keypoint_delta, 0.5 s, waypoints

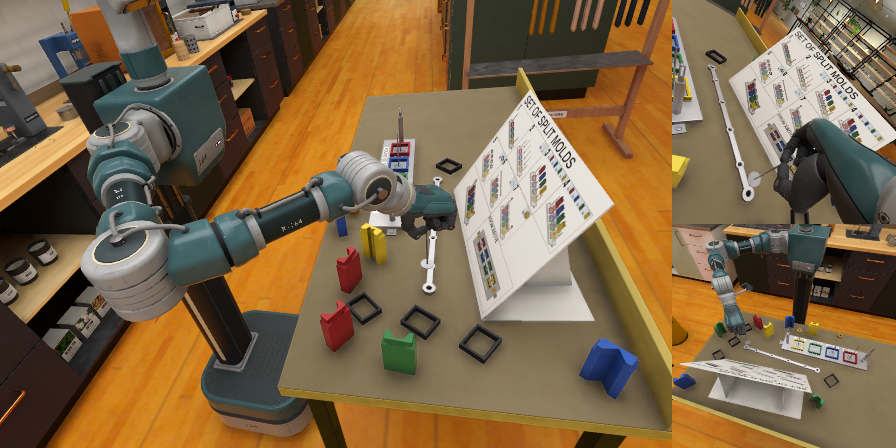R 105 486 548, 12 99 6, 87 -13 47, 0, tips 18 38 106, 20 52 108, 6 43 70, -10 41 62, -22 39 56. Base. Camera 1481, -9 62 78, 99 14 0

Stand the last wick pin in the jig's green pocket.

R507490704500500503496500510t500502499i500498499m500500500r500500500l500500500
